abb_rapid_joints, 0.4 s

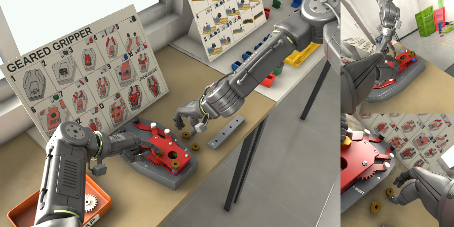R joints 107 46 -129 122 44 -61 99, 497 -182 36, -1 -1 -100, 99 -11 -1, 28, tips 12 19 105, 20 60 105, 5 60 105, -9 33 55, -18 32 50. L joints 80 22 -92 64 137 -71 -65, 514 2 66, -32 -17 -93, 14 97 -22, 0, tips 27 -65 79, 24 -92 102, 4 -33 54, -8 -31 50, -19 -31 46. Torso joints 604. Base. Camera 199 316 701, 40 -56 -72, -80 -59 1
T_ROB_R: MoveAbsJ [107.2,46.3,-129.0,121.9,44.2,-61.4,99.3], vmax, fine, tool0;
T_ROB_R: g_MoveTo 28.4;
T_ROB_R: Set_thumb [12.2,18.9,104.7];
T_ROB_R: Set_index [19.7,59.7,105.3];
T_ROB_R: Set_middle [5.3,60.0,105.0];
T_ROB_R: Set_ring [-8.5,33.4,55.3];
T_ROB_R: Set_little [-18.1,32.5,49.8];
T_ROB_L: MoveAbsJ [80.2,21.6,-91.6,63.7,137.0,-70.9,-65.4], vmax, fine, tool0;
T_ROB_L: g_MoveTo 0.0;
T_ROB_L: Set_thumb [27.1,-65.3,79.5];
T_ROB_L: Set_index [24.1,-92.0,102.4];
T_ROB_L: Set_middle [4.3,-33.5,53.8];
T_ROB_L: Set_ring [-8.3,-31.2,49.6];
T_ROB_L: Set_little [-18.6,-31.3,45.8];
Set_torso [604.2];
Set_base [0.0,0.0,0.0];

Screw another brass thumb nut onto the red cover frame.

T_ROB_R: MoveAbsJ [106.2,46.5,-128.7,121.7,42.9,-60.9,99.6], vmax, fine, tool0;
T_ROB_R: g_MoveTo 28.2;
T_ROB_R: Set_thumb [12.3,18.9,104.7];
T_ROB_R: Set_index [19.9,59.2,105.2];
T_ROB_R: Set_middle [5.3,59.9,105.0];
T_ROB_R: Set_ring [-8.6,33.4,55.3];
T_ROB_R: Set_little [-17.8,32.4,49.7];
T_ROB_L: MoveAbsJ [80.4,21.4,-92.1,63.6,136.4,-70.6,-65.0], vmax, fine, tool0;
T_ROB_L: Set_thumb [27.0,-65.2,79.4];
T_ROB_L: Set_index [21.2,-82.5,104.3];
T_ROB_L: Set_middle [4.2,-33.5,53.7];
T_ROB_L: Set_ring [-8.4,-31.6,48.8];
T_ROB_L: Set_little [-18.0,-31.1,46.1];
Set_base [0.1,-0.1,0.0];
